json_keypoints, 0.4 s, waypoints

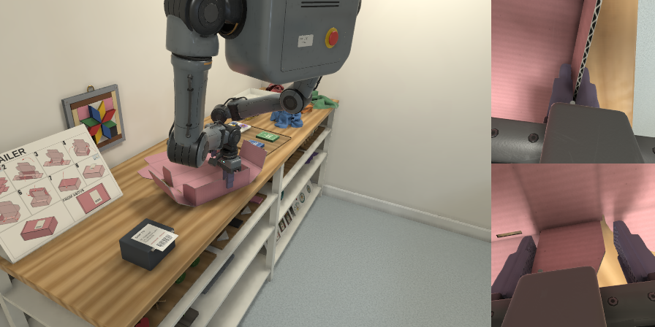R 482 -144 880, 0 0 -100, 100 0 0, 86. L 275 -30 885, 0 0 -100, -100 1 0, 7. Base. Camera -616 671 1586, 66 -58 -47, -65 -76 3
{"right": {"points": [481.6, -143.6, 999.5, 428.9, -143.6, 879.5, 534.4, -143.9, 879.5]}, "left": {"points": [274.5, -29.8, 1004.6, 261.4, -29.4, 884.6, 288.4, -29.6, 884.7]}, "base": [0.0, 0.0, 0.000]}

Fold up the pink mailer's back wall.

{"right": {"points": [470.2, -143.3, 1000.8, 417.7, -143.0, 880.7, 523.2, -144.0, 880.9]}, "left": {"points": [274.4, -30.0, 998.6, 263.4, -29.7, 878.7, 283.7, -29.7, 878.6]}, "base": [-0.5, 0.4, 0.000]}
